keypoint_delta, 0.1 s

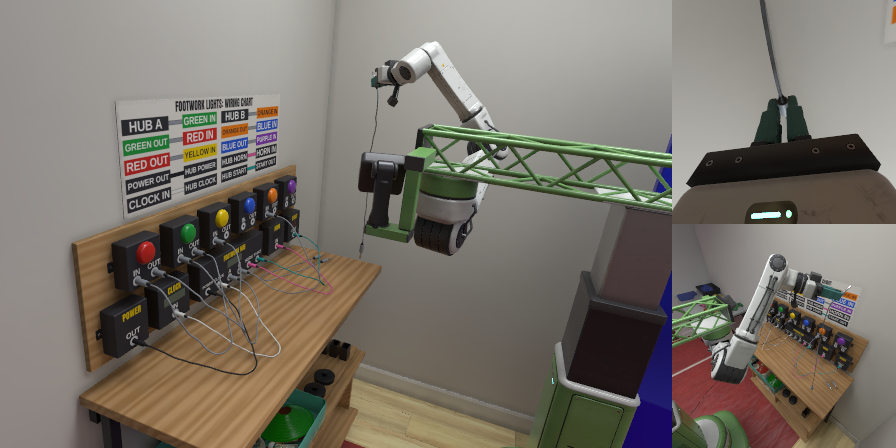R 143 35 1577, -36 26 89, -93 0 -38, 14. Base. Camera 753, 3 33 94, 100 -9 0

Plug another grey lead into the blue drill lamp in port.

R497522503467501488494501495 B500500500
